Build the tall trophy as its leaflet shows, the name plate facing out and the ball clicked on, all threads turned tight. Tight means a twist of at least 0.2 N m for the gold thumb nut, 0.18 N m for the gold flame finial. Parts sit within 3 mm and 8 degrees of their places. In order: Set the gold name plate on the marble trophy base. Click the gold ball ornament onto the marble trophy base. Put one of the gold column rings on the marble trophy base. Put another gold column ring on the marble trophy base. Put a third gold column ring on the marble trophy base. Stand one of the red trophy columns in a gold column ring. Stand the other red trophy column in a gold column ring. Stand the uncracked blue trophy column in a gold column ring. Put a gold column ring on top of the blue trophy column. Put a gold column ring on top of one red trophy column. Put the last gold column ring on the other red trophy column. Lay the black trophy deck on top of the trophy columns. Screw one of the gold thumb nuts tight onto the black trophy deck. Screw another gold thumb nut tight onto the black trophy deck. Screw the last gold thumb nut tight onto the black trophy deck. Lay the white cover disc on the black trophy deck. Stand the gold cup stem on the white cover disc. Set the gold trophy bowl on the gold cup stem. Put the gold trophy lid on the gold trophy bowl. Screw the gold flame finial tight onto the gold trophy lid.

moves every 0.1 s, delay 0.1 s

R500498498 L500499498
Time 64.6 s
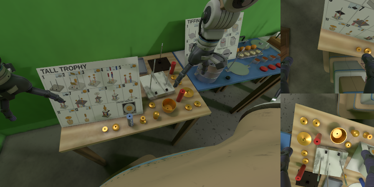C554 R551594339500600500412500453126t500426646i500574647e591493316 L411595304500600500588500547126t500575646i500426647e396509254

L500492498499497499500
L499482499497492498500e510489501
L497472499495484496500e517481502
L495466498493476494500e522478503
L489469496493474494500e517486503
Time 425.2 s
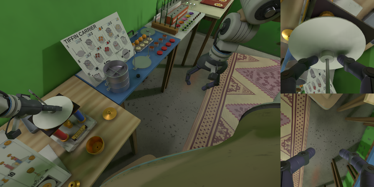C554 R558600334492600502409491540045t500469646i500531647e613524315 L415605310502589545400501503036t500528646i500475646e378522242

L500497498t500498500i500503500
L499491495i500499501
L499483491
L500473486
L501469483500501500500i500499500
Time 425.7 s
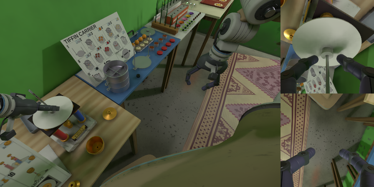C554 R558600334492600502409491540045t500469646i500531647e613524315 L415599307502589545400501503034t500526646i500475647e377518238

L504479478499505500500
L508495473499510500500
L511510465498516500500
L514520457498520500500e487512480
L515525455498523501500
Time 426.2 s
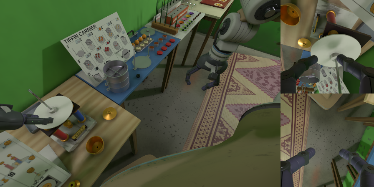C554 R558600334491600502409491540045t500469646i500531647e613524315 L420598291511590542403500525035t500526646i500474647e372518229

L515528455498525501500
L514530455497526501500
L513531457497525501500
L513533458498524501500
L514535460499523501500
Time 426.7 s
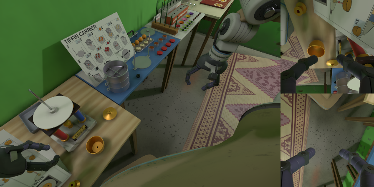C554 R558600334491600502409491540045t500469646i500531647e613524315 L427615268525592530424500565035t500526646i500474647e366531220

L514538463499518501500e497529492
L513541467499512501500e500531495
L510538474500506501500
L508534479500503500500
L506526487
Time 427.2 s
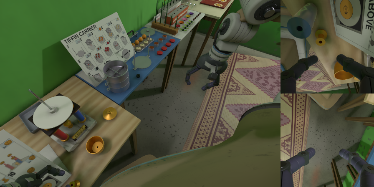C554 R558600335492600502409491540045t500469646i500531647e613524315 L434635252529593523438500579035t500526646i500474647e366548216

L503518493
L501508497
hold
hold
hold
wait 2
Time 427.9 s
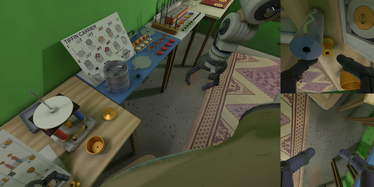C554 R558600335492600502409491540045t500469646i500531647e613524315 L435641251530593523438500579035t500526646i500474647e367552214

L500499500
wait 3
L500506499t500498499i500504499
L500512499t500493498i500511497
L500515499t500497500i500505499
L500515499t500492498i500511497
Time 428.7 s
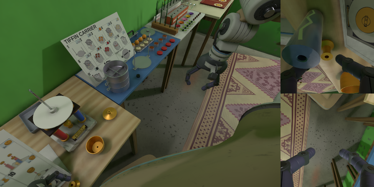C554 R558600335492600502409491540045t500469646i500531647e613524315 L434645251530593523438500579023t500521645i500481645e367555214

L500512499t500502501i500496501
L500506500t500503501i500495502
L500502500i500493502
L501500499
hold
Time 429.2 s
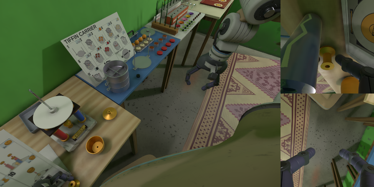C554 R558600335492600502409491540045t500469646i500531647e613524315 L435649251530593523438500579029t500523646i500478646e368558214

hold
Lt500494500i500506500
Lt500498499i500503499
Lt500492497i500512496
Lt500496500i500504500
Lt500498501
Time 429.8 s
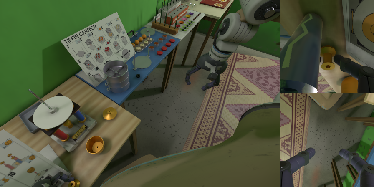C554 R558600335492600502409491540045t500469646i500531647e613524315 L435649251530593523438500579017t500518644i500484645e368558214

Lt500503502i500496502
Lt500494498i500510497
Lt500486494i500521491
Lt500496501i500503501
Lt500497499i500504499
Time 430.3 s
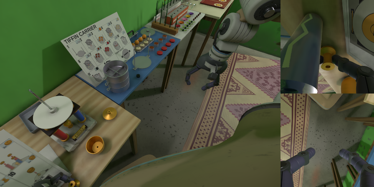C554 R558600335492600502409491540045t500469646i500531647e613524315 L435649251530593523438500579011t500515645i500487645e368558214

Lt500490496i500515494
Lt500483492i500525487
L500498500t500485493i500523488
L498489503t500483492i500525487
L497478508
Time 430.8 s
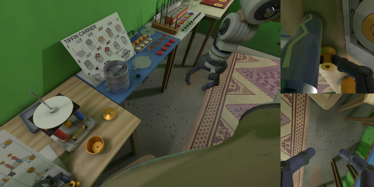C554 R558600335492600502409491540045t500469646i500531647e613524315 L435648252530593523438500579010t500514645i500488645e368557214

L495465514i500525487e496472514
L494455518t500483492i500526487e497464517
L492451521e498460515
L491450524e500459513
L490450528
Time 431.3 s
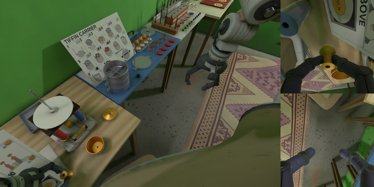C554 R558600335492600502409491540045t500469646i500531647e613524315 L431628261530592524438500579010t500514645i500488645e366539220

L489452530
L488453532
L488454533
L489453533
L489455532e511471511
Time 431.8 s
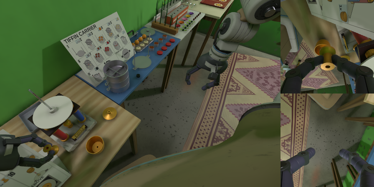C554 R558599334492600502409491540045t500469646i500531647e613524315 L425602278530593523438500579010t500514645i500488645e369521224

L489455532i500525487
L488455533
L488455533500499500500
L488455532
L488455533
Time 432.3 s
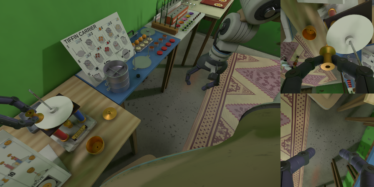C554 R558600334492600502409491540045t500469646i500531647e613524315 L419579296530593523438501578010t500514645i500488645e376508230

L488459533
L491472525
L494487515501500501500
L496498506
L497501502
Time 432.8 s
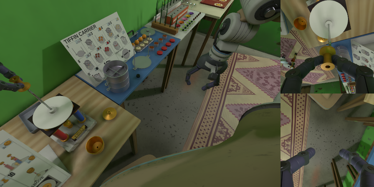C554 R558600334492600502409491540045t500469646i500531647e612524315 L415565309530593523438500579010t500514645i500488645e384501238

L499501500
hold
hold
hold
hold
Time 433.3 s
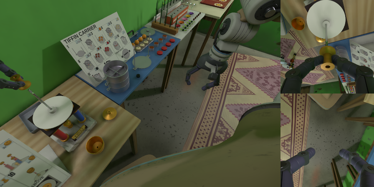C554 R558600334492600502409491540045t500469646i500531647e613524315 L414565310529593523438500578010t500514645i500488645e385502238

hold
hold
L500499497
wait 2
L499499498
hold
L499502498
L500507498499500500500
L500509498
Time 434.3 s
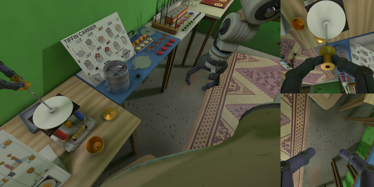C554 R558600334492600502409491540045t500469646i500531647e613524315 L414566309529593523438500578010t500514645i500488645e384502238

L500507498
L500504498
L500503498
L500503498
L500503498
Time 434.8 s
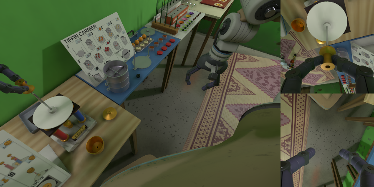C554 R558600334492600502409491540045t500469646i500531647e613524315 L415570309529593523438500578010t500514645i500488645e383504239

L499502498
hold
hold
hold
L500509498
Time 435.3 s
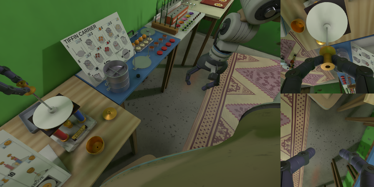C554 R558600334492600502409491540045t500469646i500531647e613524315 L414571309529593523438500578010t500514645i500488645e383505239

L500520498
L500530499e495514504
L500535499
L500539498
L500539497
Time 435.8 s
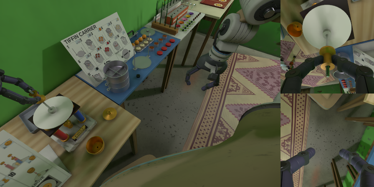C554 R558600334491600502409491540045t500469646i500531647e613524315 L415588309529593522438501579010t500514645i500488645e380513240

L499532498
L499524498
L499515498
L500508499
L500503498
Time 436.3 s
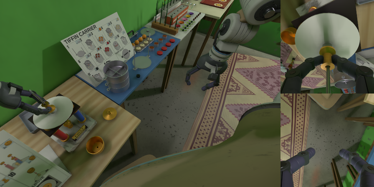C554 R558600334492600502409491540045t500469646i500531647e613524315 L414600309529593522438501578010t500514645i500488645e379520242

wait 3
Lt500491497i500513495
Lt500501500i500501500
Lt500502500i500498500
Lt500504500i500496500
L500499499t500510500i500488500
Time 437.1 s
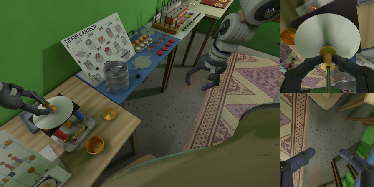C554 R558600334492600502409491540045t500469646i500531647e613524315 L414600309529593523438500578015t500517645i500485646e379521242

Lt500524500i500474500
Lt500532500i500467500
Lt500525500i500473500
Li500484500
hold
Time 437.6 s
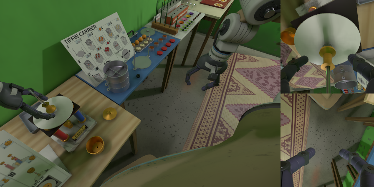C554 R558600334492600502409491540045t500469646i500531647e613524315 L415600309529593523438500578082t500550646i500451646e379520242

hold
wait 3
L498494497
L496488496
L496483492
L498481486499500500500
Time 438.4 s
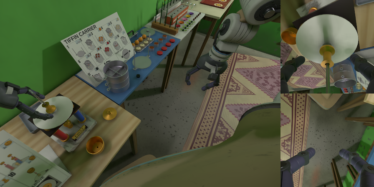C554 R558600334492600502409491540045t500469646i500531647e613524315 L413596308529593523438500578085t500552646i500449646e378518240

L502486478499500501500
L510495470499500502500
L517505463498500502500e493498486
L523511459497500502500
L529513464497501503500
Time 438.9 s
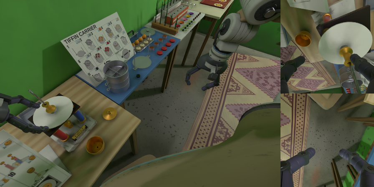C554 R558600334492600502409491540045t500469646i500531647e613524315 L420595292526594521437500578085t500552646i500449646e374516232

L535513473497501503500
L540514484497500502500
L543516495497500502500
L542523501497500503500
L536531502498500503500
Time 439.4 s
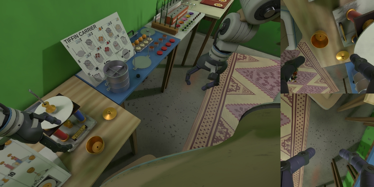C554 R558600334492600502409491540045t500469646i500531647e612524315 L440605285520597515438500578085t500552646i500449646e383519247

L528540501498500503500e529523534
L519546500498500502500e524529526
L511546500499501502500
L505542500499501502500
L501534499499500502500
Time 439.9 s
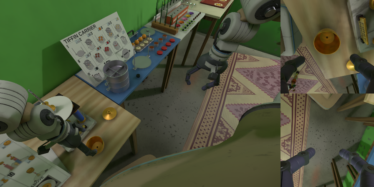C554 R558599334492600502409491540045t500469646i500531647e612524315 L450626286516598512438501579085t500552646i500449646e394530259

L500523499500499502500
L500514498
hold
hold
hold
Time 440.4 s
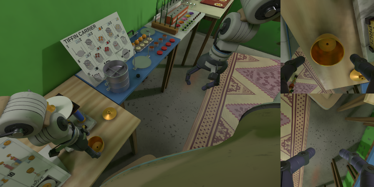C554 R558600334492600502409491540045t500469646i500531647e612524315 L450635286514598511438500578085t500552646i500449646e397539261

hold
hold
L499498500
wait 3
L500510499500501500500
L500520499
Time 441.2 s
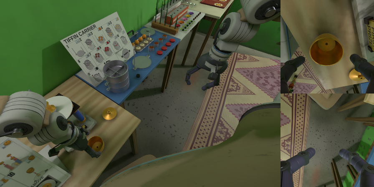C554 R558599334492600502409491540045t500469646i500531647e612524315 L450636286514598511438500579085t500552646i500449646e397540261

L500518499
L499510499500500500500
L499504498
hold
hold
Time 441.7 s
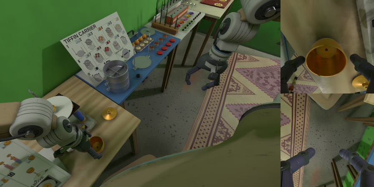C554 R558599334492600502409491540045t500469646i500531647e612524315 L450642286514599510438500579085t500552646i500449646e398544261

L500499499
Lt500492500i500505500
hold
Li500505500
Lt500499500i500505500
Li500505500
hold
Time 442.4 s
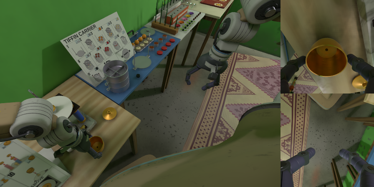C554 R558600334492600502409491540045t500469646i500531647e612524315 L450642286514599510438500579072t500544646i500455646e398544261

Li500501500
Lt500493500i500509500
Lt500486499i500519498
Lt500481497i500527495
L499497499t500485498i500522496
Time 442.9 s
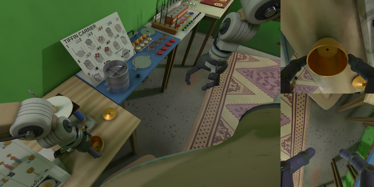C554 R558600334492600502409491540045t500469646i500531647e612524315 L450642286514599510438500579066t500542646i500459647e398544261

L500489499t500488499i500517498
L500477499t500491499i500513498
L499462499t500494500i500510499e497469500
L500450499t500495500i500507500
L499444499t500496500i500506500
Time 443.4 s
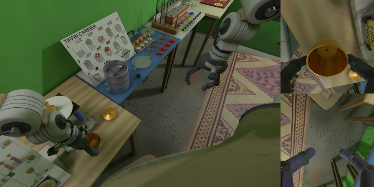C554 R558599334492600502409491540045t500469646i500531647e612524315 L450630286514598511438500579067t500543646i500459647e397537261

L499444499t500496500i500505500
L498443500t500495499i500508499
L497444501t500494500i500509499
L495445502t500493500i500510499
L493443503i500509499
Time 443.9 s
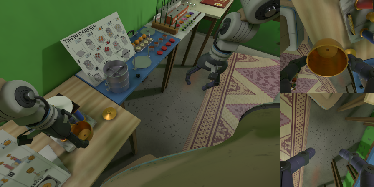C554 R558599334492600502409491540045t500469646i500531647e612524315 L449601287513598511438500579067t500543646i500459647e395516256

L491445504t500494499e500464482
L487447506i500508499
L482452511t500495499
L476460514i500507500e504475484
L468469519e505478486
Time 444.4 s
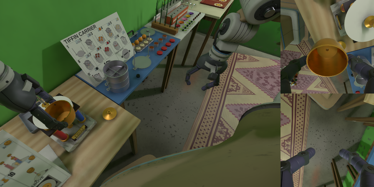C554 R558600334492600502409491540045t500469646i500531647e612524315 L440573293514599510438500579067t500543646i500459647e394497245

L462475523t500496500
L458478525t500495500i500508499
L458479525i500509499e514488501
L463481522t500494500e518488504
L470485517e517494507
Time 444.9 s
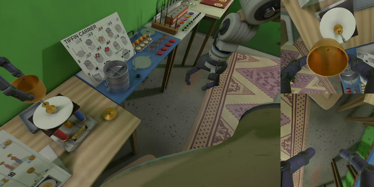C554 R558600334492600502409491540045t500469646i500531647e613524315 L420562306515598510439501579067t500543646i500459647e399490243

L479490512i500508499
L487493507
hold
L498498499
hold
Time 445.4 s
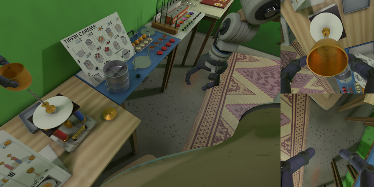C554 R558600334492600502409491540045t500469646i500531647e612524315 L414559310514599510439500579067t500543646i500459647e403489245

hold
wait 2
L500500497
L501501497
Lt500495500i500507500
hold
